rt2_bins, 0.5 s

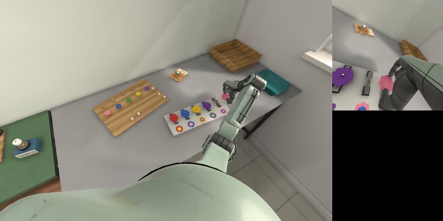R 798 -62 50, 0 0 -100, 90 43 0, 26, tips 22 24 130, 23 85 130, 8 54 76, -13 52 67. Base. Head 24 54. Camera 97 30 741, 54 24 -81, 41 -91 0

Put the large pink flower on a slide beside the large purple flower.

0 116 142 126 132 132 126 232 128 128 128 128 128 128 128 128 128 128 128 128 128 128 128 128 128
